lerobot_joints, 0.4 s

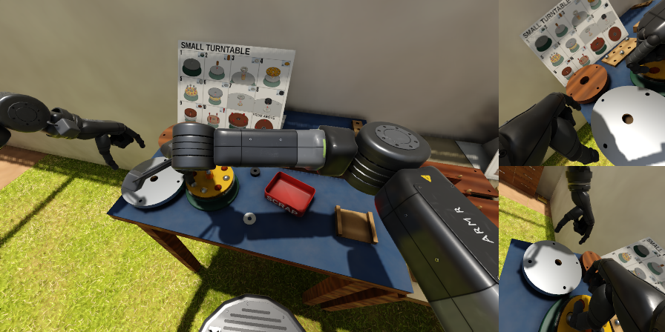R joints 96 -4 -86 94 48 -67 59, 446 227 84, 12 10 -99, 69 71 16, 23, tips 16 19 107, 17 72 108, 6 44 74, -10 40 66, -21 39 60. L joints 98 83 -86 101 97 -58 -3, 496 407 83, -4 -8 -100, -94 35 1, 56, tips 15 2 125, 15 -95 125, 7 -43 75, -10 -41 66, -21 -39 60. Torso joints 186. Base. Head 6 40. Camera 156 12 465, 65 7 -76, 10 -100 -1
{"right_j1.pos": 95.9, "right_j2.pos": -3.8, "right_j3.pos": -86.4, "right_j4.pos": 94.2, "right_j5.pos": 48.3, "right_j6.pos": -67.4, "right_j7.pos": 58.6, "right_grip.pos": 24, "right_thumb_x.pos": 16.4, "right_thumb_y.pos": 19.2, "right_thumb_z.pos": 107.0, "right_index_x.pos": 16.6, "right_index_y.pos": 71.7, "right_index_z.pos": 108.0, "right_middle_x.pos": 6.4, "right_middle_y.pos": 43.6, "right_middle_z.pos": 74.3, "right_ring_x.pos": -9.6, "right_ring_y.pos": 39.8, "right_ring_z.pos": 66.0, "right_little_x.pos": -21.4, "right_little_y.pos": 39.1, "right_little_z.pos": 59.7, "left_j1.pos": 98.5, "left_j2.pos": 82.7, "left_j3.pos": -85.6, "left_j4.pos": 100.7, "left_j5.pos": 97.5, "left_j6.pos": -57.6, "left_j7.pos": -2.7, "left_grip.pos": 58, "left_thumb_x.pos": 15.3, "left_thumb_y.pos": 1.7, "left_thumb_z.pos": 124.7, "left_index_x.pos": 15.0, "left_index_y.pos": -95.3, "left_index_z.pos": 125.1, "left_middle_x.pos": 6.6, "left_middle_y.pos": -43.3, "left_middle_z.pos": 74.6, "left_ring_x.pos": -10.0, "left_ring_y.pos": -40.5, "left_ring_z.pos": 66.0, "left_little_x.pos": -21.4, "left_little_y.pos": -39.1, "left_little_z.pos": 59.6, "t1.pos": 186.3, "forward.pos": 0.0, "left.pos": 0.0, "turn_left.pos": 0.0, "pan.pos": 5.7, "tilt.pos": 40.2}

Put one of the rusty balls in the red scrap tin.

{"right_j1.pos": 98.8, "right_j2.pos": -1.2, "right_j3.pos": -86.5, "right_j4.pos": 88.8, "right_j5.pos": 62.9, "right_j6.pos": -63.0, "right_j7.pos": 44.3, "right_grip.pos": 19, "right_thumb_x.pos": 16.4, "right_thumb_y.pos": 22.2, "right_thumb_z.pos": 107.0, "right_index_x.pos": 16.6, "right_index_y.pos": 66.7, "right_index_z.pos": 108.0, "right_middle_x.pos": 6.4, "right_middle_y.pos": 43.7, "right_middle_z.pos": 74.4, "right_ring_x.pos": -9.8, "right_ring_y.pos": 40.0, "right_ring_z.pos": 65.8, "right_little_x.pos": -21.0, "right_little_y.pos": 39.2, "right_little_z.pos": 59.3, "left_j1.pos": 101.3, "left_j2.pos": 81.4, "left_j3.pos": -84.5, "left_j4.pos": 105.1, "left_j5.pos": 88.1, "left_j6.pos": -60.8, "left_j7.pos": 7.2, "left_grip.pos": 59, "left_thumb_x.pos": 15.3, "left_thumb_y.pos": 2.0, "left_thumb_z.pos": 124.6, "left_index_x.pos": 14.8, "left_index_y.pos": -95.6, "left_index_z.pos": 125.9, "left_middle_x.pos": 6.6, "left_middle_y.pos": -43.3, "left_middle_z.pos": 74.7, "left_ring_x.pos": -10.1, "left_ring_y.pos": -40.6, "left_ring_z.pos": 66.0, "left_little_x.pos": -21.4, "left_little_y.pos": -39.2, "left_little_z.pos": 59.9, "t1.pos": 185.1, "forward.pos": 0.0, "left.pos": 0.1, "turn_left.pos": 0.0, "pan.pos": 5.7, "tilt.pos": 40.2}
